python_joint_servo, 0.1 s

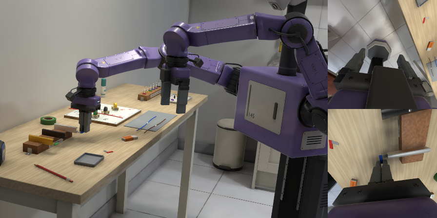R joints 111 29 45 49 99 93 -64, 656 -337 844, 0 0 -100, 71 -71 0, 7. L joints 154 -7 34 79 18 -91 63, 489 4 1011, 0 0 -100, 0 -100 0, 94. Torso joints 611. Camera 1177 1253 1353, -45 -86 -24, -89 45 8
right.servo_j([1.941, 0.499, 0.781, 0.859, 1.735, 1.629, -1.113])
right.gripper.move(0.007)
left.servo_j([2.687, -0.123, 0.592, 1.374, 0.309, -1.580, 1.091])
left.gripper.move(0.094)
torso.move(0.611)

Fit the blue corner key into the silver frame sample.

right.servo_j([1.937, 0.496, 0.781, 0.848, 1.736, 1.632, -1.120])
right.gripper.move(0.000)
